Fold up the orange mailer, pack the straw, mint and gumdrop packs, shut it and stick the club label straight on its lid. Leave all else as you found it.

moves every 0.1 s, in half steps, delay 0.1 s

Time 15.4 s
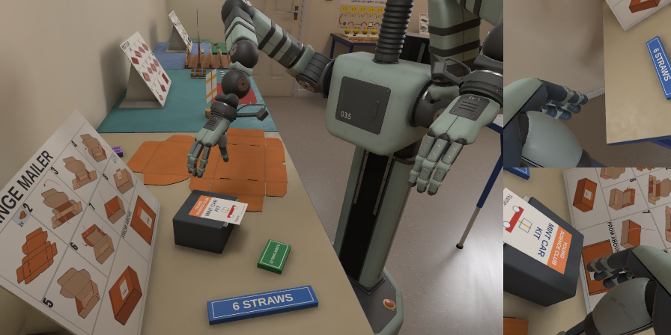C530 R474600423498600496442496419081t513490603i518589604m503590605r490590602e486525508 L568562356500600500576499566081t513510603i518411604m503411605r489410602e593495434

R419500573502516500500e488522567
R420500569500516500500
R418502565500514500500
R414504563500514500500
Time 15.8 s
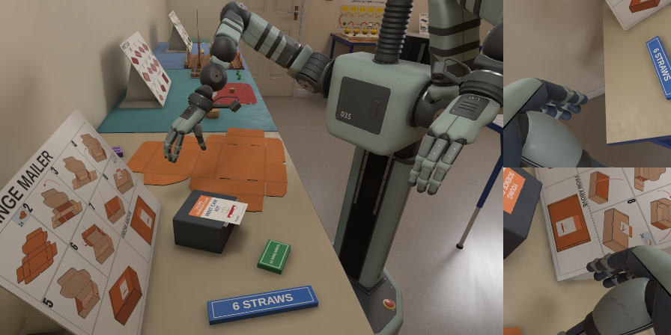C530 R456600438498600497433497426081t513490603i518589604m503590605r490590602e484530522 L568562356500600500576500566081t513510603i518411604m503411605r489410602e593495434

R412506561500516500500
R413506559500516502500
R411506558502514502500
R411506557502514500500
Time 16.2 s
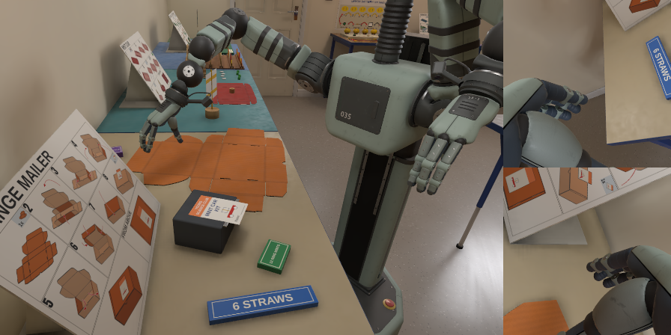C530 R436602451498600498425497434081t513490603i518589604m503590605r490590602e484534529 L568562356501600500576499566081t513510603i518411604m503411605r489410602e593495434

R411506557500516500500
R411506557500516502500e490524501
R411504558500514502500
R411506558500514500500i500499500m500499500
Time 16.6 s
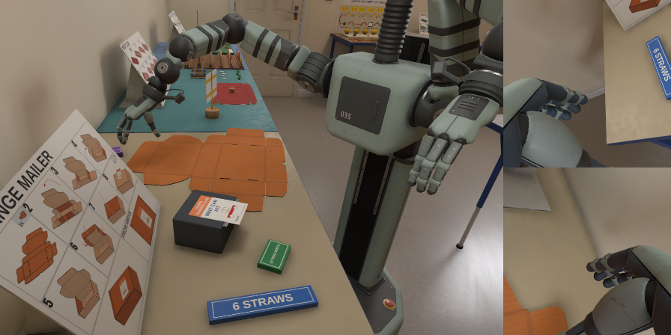C530 R416604464498600498418497443081t513490603i518589604m503590605r490590602e482539530 L568562356501600500576500566081t513510603i518411604m503411605r489410602e593495434

R411504557500516502500
R411506557500516502500
R413510555500514502500
R417520553502514502500
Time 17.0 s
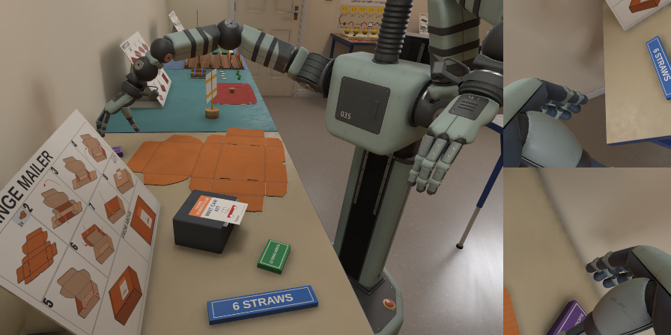C530 R396606476498600498412497452081t513490603i518588604m503589605r490590602e479543522 L568562356501600500576500566081t513510603i518411604m503411605r489410602e593495434

R440550539502510502500
R466572521500506502500
R487552511r500499500
R500516504
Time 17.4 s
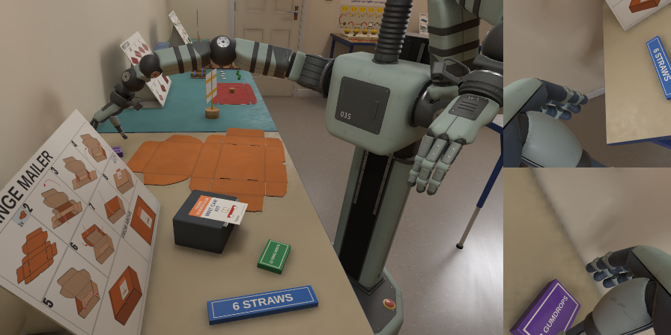C530 R387618482498600498410497457081t513490603i518588604m503589605r490590602e476553515 L568562356501600500576499566081t513510603i518411604m503411605r489410602e593495434

hold
hold
hold
hold
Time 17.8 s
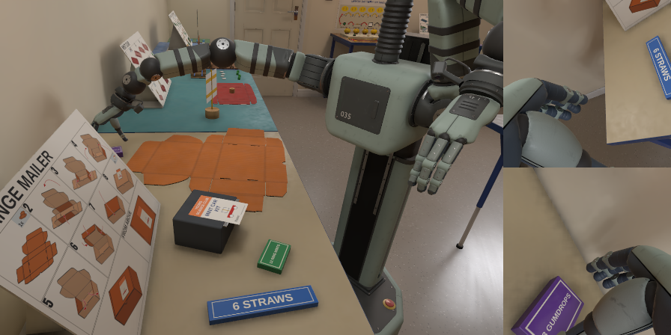C530 R387618482497600498410497457081t513490603i518588604m503589605r490589602e476553515 L568562356500600500575500566081t513510603i518411604m503411605r489410602e593495434

R504498498
R506498499
hold
hold
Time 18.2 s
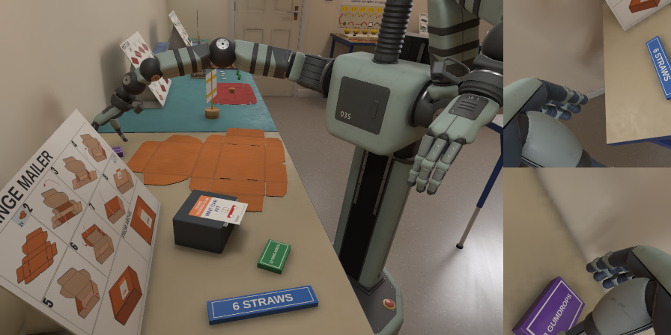C530 R387618482497600498410497457081t513490603i518588604m503589605r490589602e476553516 L568562356501600500576499566081t513510603i518411604m503411605r489410602e593495434

hold
R506518499t500501500
R508540497t500502501i500499501m500498500r500499500
R506544499
R504534500r500499500
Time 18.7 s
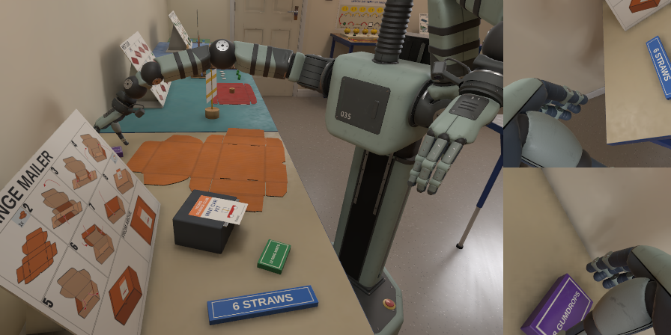C530 R388624482497600498410497457081t513491604i518588605m503588605r490588602e475556515 L568562356501600500576499566081t513510603i518411604m503411605r489410602e593495434

R504518500
hold
hold
Rt500503500i500498500m500498500r500498500
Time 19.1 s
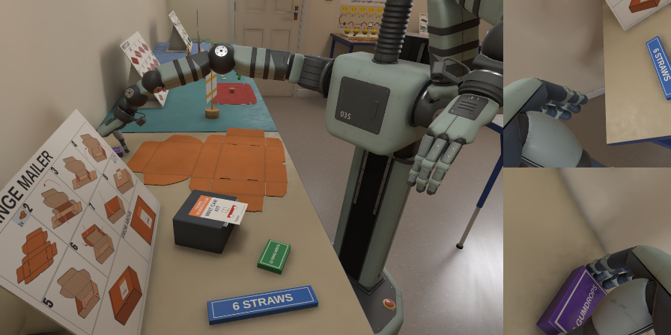C530 R388628482497600498410497457081t513492604i518587605m503587605r490588602e475558515 L568562356501600500576499566081t513510603i518411604m503411605r489410602e593495434

Rt500507500i500495500m500494500r500494500
Rt500509500i500492500m500491500r500491500
Rt500510500i500491500m500490500r500490500
Rt500506500i500494500m500495500r500495500
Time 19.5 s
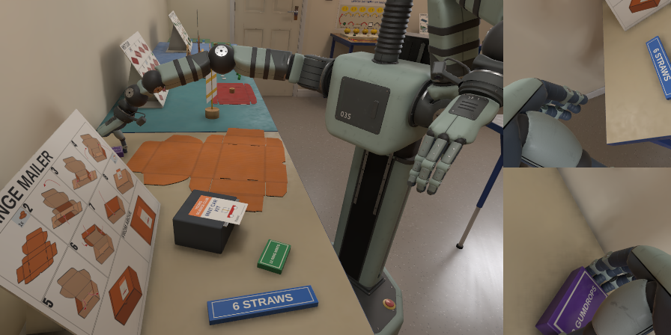C530 R388628482497600498410497457067t513499604i517579605m503579605r490579602e475558515 L568562356501600500576499566081t513510603i518411604m503411605r489410602e593495434

Ri500498500m500499500r500499500
Rt499514501i500495501m500498500r500499500
Rt500522500i500490501m500496500r500497500
Rt500524499i500488501m500494500
Ri500487501m500493500
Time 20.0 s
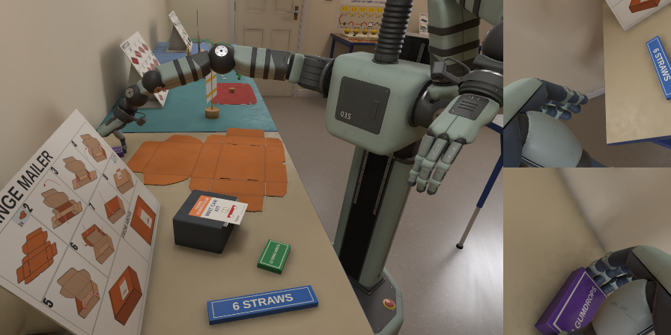C530 R388628482497600498410497457065t513502605i518579605m503579605r489579602e475558515 L568562356501600500576499566081t513510603i518411604m503411605r489410602e593495434

R504490498
R508454497500498500500
R517418493r500496501
R548422478500494500500
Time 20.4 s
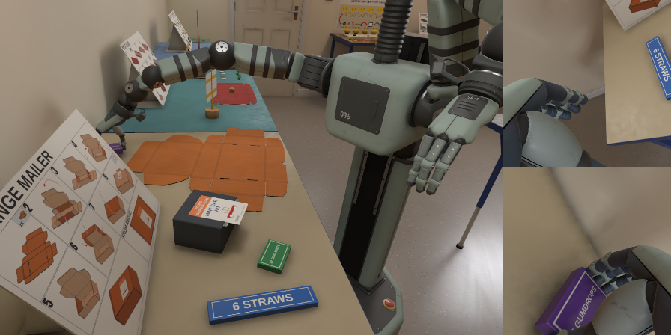C530 R389619481497600498410497456064t513502605i518578606m503579605r489579602e476552518 L568562356501600500576499566081t513510603i518411604m503411605r489410602e593495434

R578448461500488500500e516452550
R593470452500486500500e516470552
R595482448500484500500
R595488448500484498500t499522499m501493500r501497500
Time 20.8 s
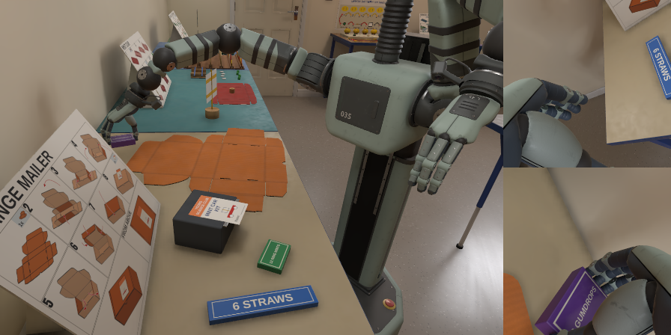C530 R407611471497600498415496447064t513502605i518578606m503579605r489579602e480543529 L568562356501600500576499566081t513510603i518411604m503411605r489410602e593495434

R597488448500484498500
R597486446500484500500
R597486448500484500500
R597486448500486498500
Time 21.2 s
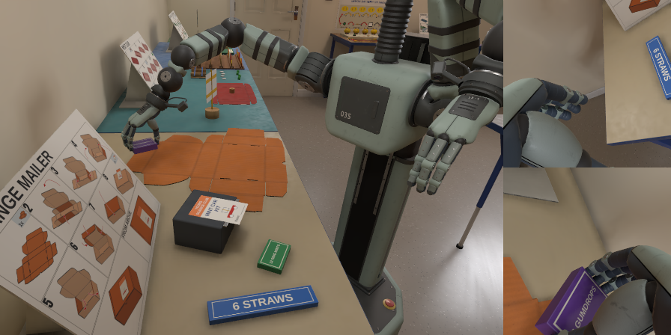C530 R427609460497600498422496438064t513502605i518578606m504579605r490579602e482540533 L568562356501600500576499566081t513510603i518411604m503411605r489410602e593495434

R597486448500486498500
R597486446500484500500e501486486
R597486448500484500500
R595486450500484500500
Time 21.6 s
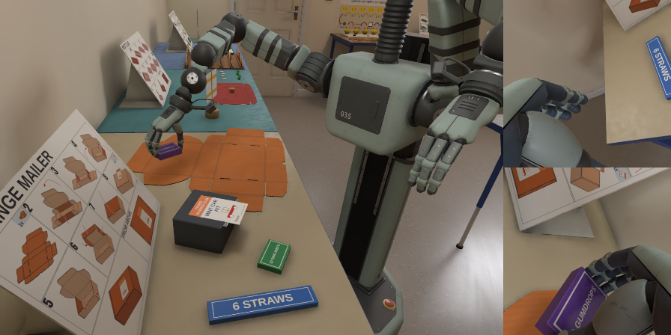C530 R447607448497600498429496429064t513502605i518578606m504579605r490579602e483536530 L568562356501600500576499566081t513510603i518411604m503411605r489410602e593495434

R595484448500484500500
R597486448500486498500
R597488448500486498500
R595490448500484500500
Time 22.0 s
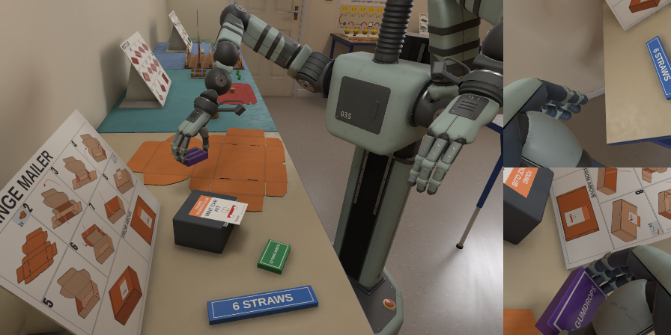C530 R468604437498600497437497422064t513502605i518578606m504579605r490579602e484529521 L568562356501600500576499566081t513510603i518411604m503411605r489410602e593495434

R597492448500484500500e509476439
R597496448500486500500e512478431
R595498448500486500500t501522499r500497500e517478425
R595500448500486500500
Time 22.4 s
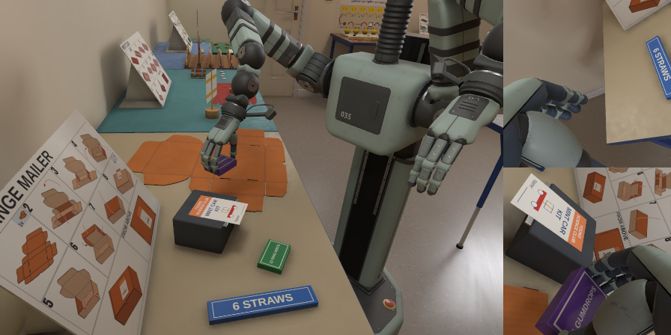C530 R488603425498600497447497415064t513502605i518578606m504579605r490579602e487523506 L568562356501600500575499566081t513510603i518411604m503411605r489410602e593495434

R595504448500486500500
R595508448500486500500
R595508448498486500500
R595508448498486500500
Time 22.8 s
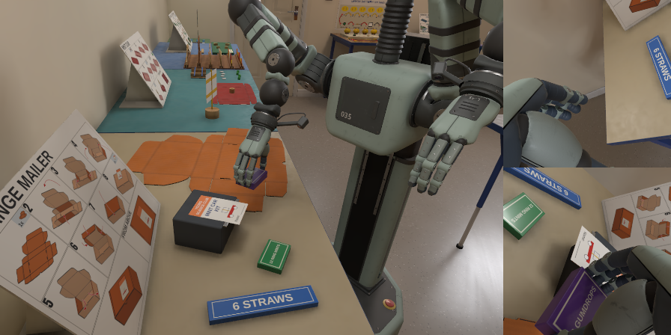C530 R509605413498600497456497410064t513502605i518578606m504579605r490579602e495519488 L568562356501600500575499566081t513510603i518411604m503411605r489410602e593495434

R593510450500486500500e541504419
R593520450500486500500
R584534455498488500500
R557562471498492500500
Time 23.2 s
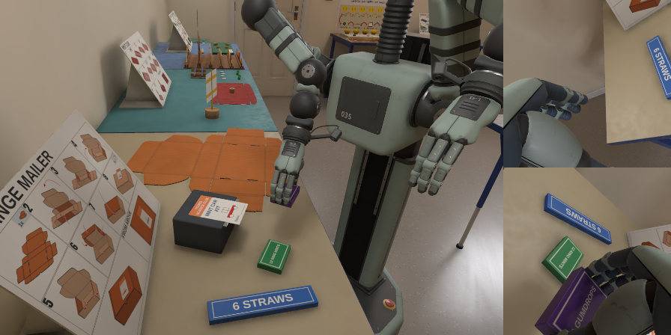C530 R528610402499600497465497406064t513502605i518578606m504579605r490579602e504521470 L568562356500600500575499566081t513510603i518411604m503411605r489410602e593495434

R527580486500496500500
R508556497
R502520502
hold
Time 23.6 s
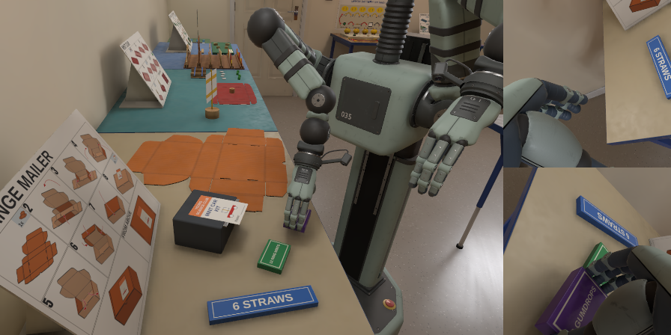C530 R532621400499600497466497406064t513502605i518578606m504579605r490579602e506528462 L568562356501600500576499566081t513510603i518411604m503411605r489410602e593495434

hold
hold
hold
R498498502
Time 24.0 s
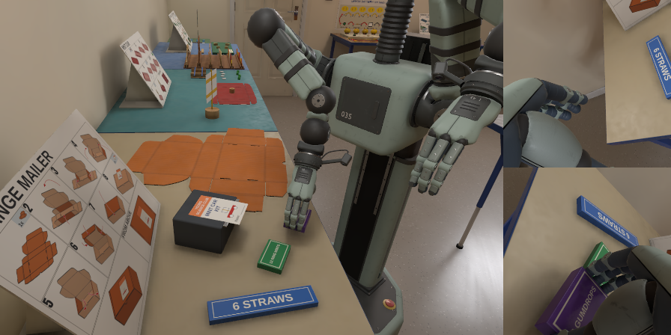C530 R532621400499600497467497406064t513502605i518578606m504579605r490579602e506528462 L568562356500600500576500566081t513510603i518411604m503411605r489410602e593495434

R496498504
hold
hold
hold
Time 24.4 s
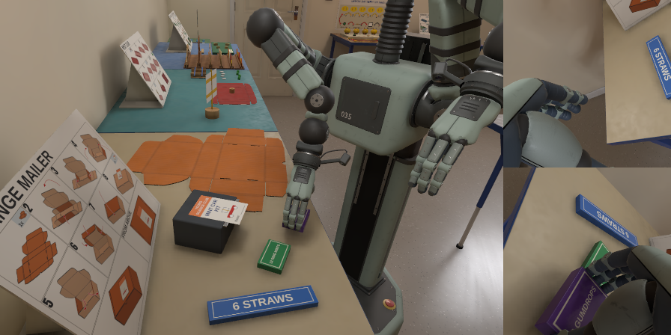C530 R531621401499600497467497406064t513502605i518578606m504579605r490579602e506528463 L568562356500600500576499566081t513510603i518411604m503411605r489410602e593495434

R502514502
R502528502
R502532502
R500530502t501517500i499491501m500495500
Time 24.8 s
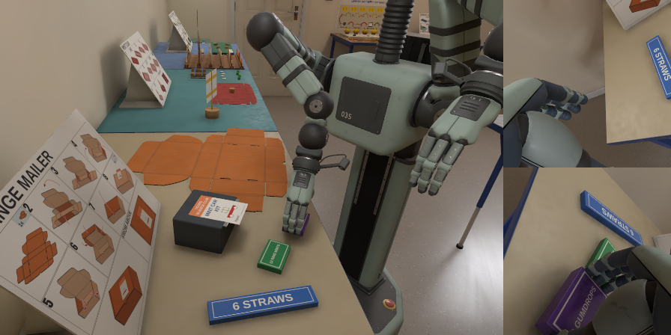C530 R532626400499600497466497406064t513502605i518578606m504579605r490579602e506531460 L568562356500600500576499566081t513510603i518411604m503411605r489410602e593495434

R500518502t500506500i500497500m500498500r500499500
Rt500499500i501500500m500501500r500501500
Ri500501500
Rm500501500r500501500
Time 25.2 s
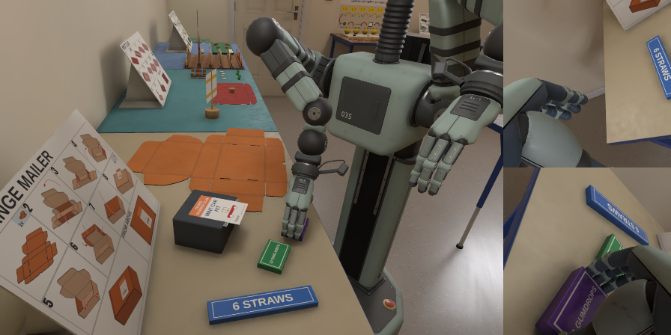C530 R531629400499600497466497406068t513499604i518580605m504580605r490580602e505533460 L568562356500600500576500566081t513510603i518411604m503411605r489410602e593495434

Rt500500501i500501500m500501500r500501500
Rt500498500i500503500m500503500r500503500
Rt500495500i500505500m500505500r500505500
Rm500503500
Ri500501500r500502500
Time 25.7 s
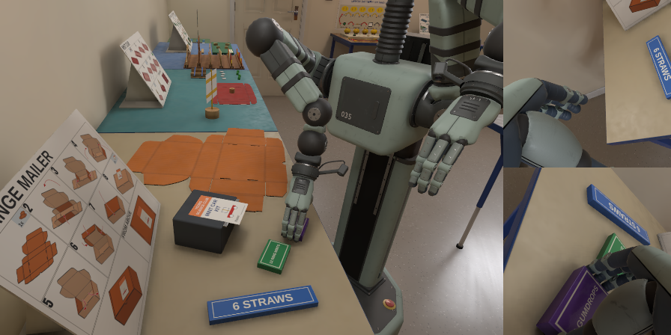C530 R531629400499600497466497406078t513494605i518585605m503584605r490585602e505533460 L568562356500600500576499566081t513510603i518411604m503411605r489410602e593495434

R500492502t500498500i500501500m500502500r500502500
R500458502t500498500m500503500r500503500e496478518
R502420502r500502500e499452534
R502400504t500497499i500503499m500504500r500504500e504440543
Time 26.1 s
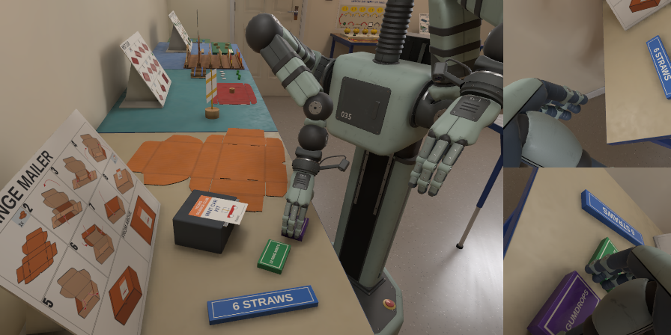C530 R531620400499600497467497406081t513493604i518586605m503587605r490587602e505528463 L568562356500600500576499566081t513510603i518411604m503411605r489410602e593495434

R500404502r500503500
R500442502
R500480502
hold
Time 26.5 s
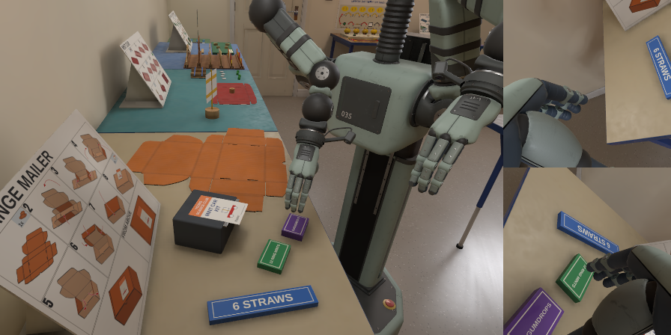C530 R531607401499600497467497406081t513490603i518589604m503590605r490590602e507520469 L568562356500600500576500566081t513510603i518411604m503411605r489410602e593495434

hold
hold
R502498502
R502498502
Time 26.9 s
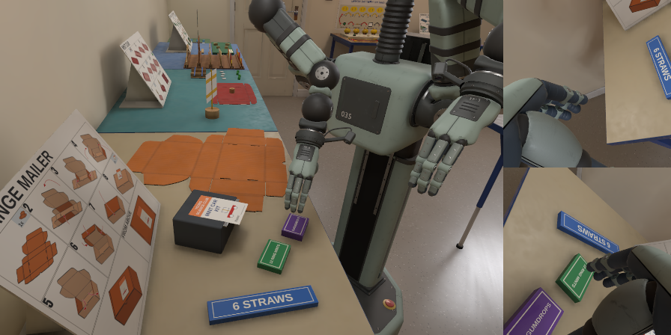C530 R531607401499600497467497406081t513490603i518589604m503590605r490590602e507520469 L568562356500600500576499566081t513510603i518411604m503411605r489410602e593495434

R502498502
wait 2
R502494502 L500494502
R502482502e498486500 L500482502e498484498
R502466502e498468500 L502466502e498466498
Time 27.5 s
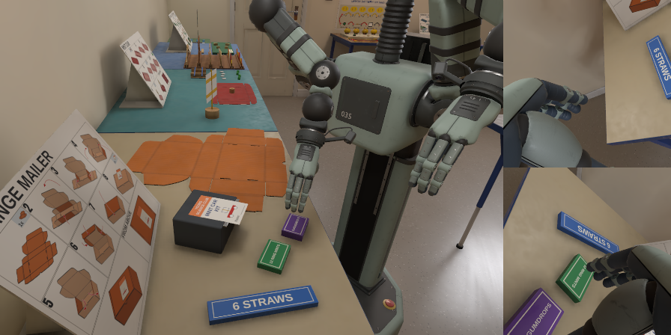C530 R532606401499600497467497406081t513490603i518589604m503590605r490590602e507518469 L568561356501600500576499566081t513510603i518411604m503411605r489410602e593494434

R502452502e498458502 L502452504e500456498
R502446502e500454504 L502444504e502456500
R500450502e500456504 L500448502e500458498
R500456502e500458502 L500456502e498460498
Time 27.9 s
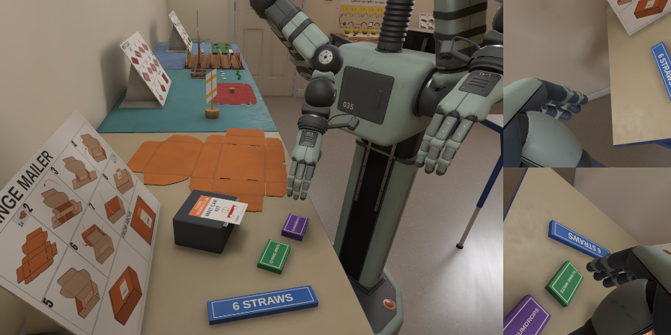C530 R532596400499600497467497406081t513490603i518589604m503590605r490590602e507508470 L568551356500600500576500566081t513510603i518411604m503411605r489410602e594484434

R500460502e498462500 L500462502e498460498
R500466502e496466496 L502468502e496460496
R502480502e497476492 L502480504e495468494
hold
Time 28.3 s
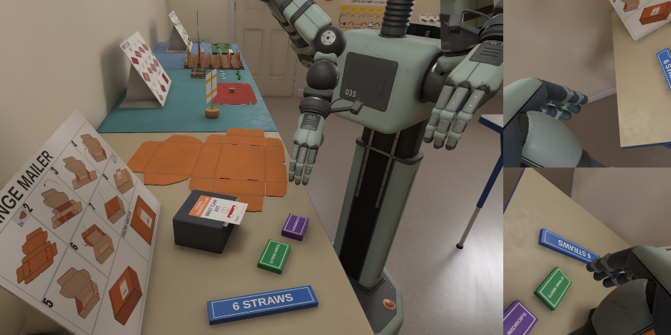C530 R532588400499600497467497406081t513490603i518589604m503590605r490590602e507501469 L568543356500600500576499566081t513510603i518411604m503411605r489410602e593476434

hold
hold
hold
hold
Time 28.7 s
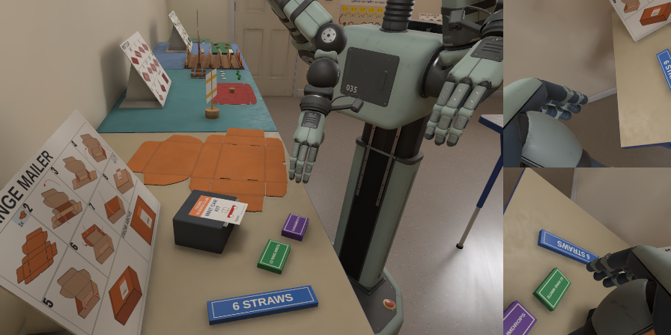C530 R532588400499600497467497406081t513490603i518589604m503590605r490590602e507501469 L568543356500600500576499566081t513510603i518411604m503411605r489410602e593476434

B499500497
B498501488
B496502476
B493504464
B491505454
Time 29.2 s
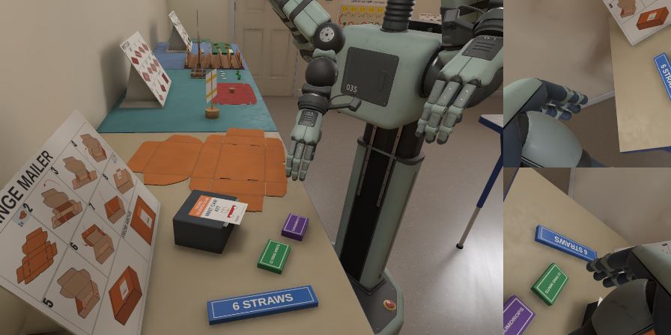C530 R529588404499600497462497408081t513490603i518589604m503590605r490590602e508501475 L563543358500600500579499562081t513510603i518411604m503411605r489410602e592476435

B489505444
R502498504 B488506436
B487507429
B486508425
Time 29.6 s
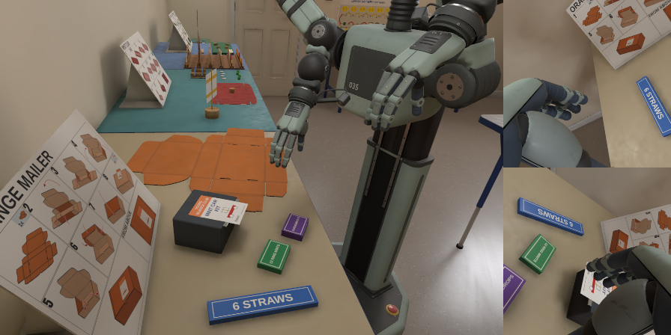C530 R522588418498600497446497416081t513490603i518589604m503590605r490590602e514501493 L547543367500600500588500547081t513510603i518411604m503411605r489410602e589476438

B485508422
B485508421
B486508424
B487507427
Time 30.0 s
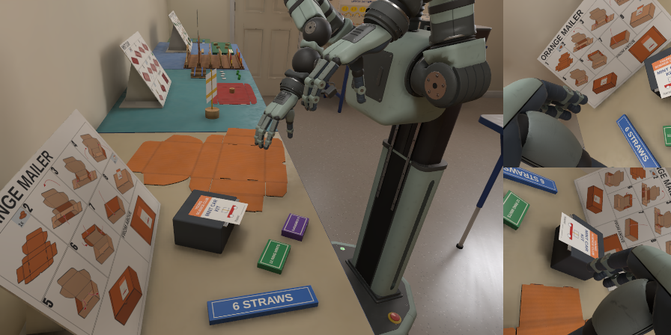C530 R516588439498600498428497430081t513490603i518589604m503590605r490590602e526501514 L529543383501600500597499525081t513510603i518411604m503411605r489410602e586476442

B488507431
B489506438
B490505448
B492504458
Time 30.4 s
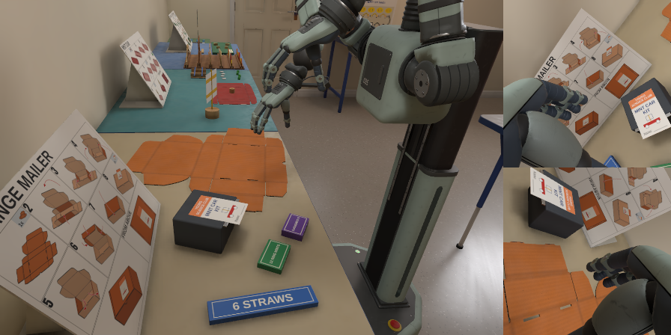C530 R515588457497600498416497446081t513490603i518589604m503590605r490590602e538501528 L516543399501600500600499506081t513510603i518411604m503411605r489410602e584476446

B494503468
B496502479
hold
hold
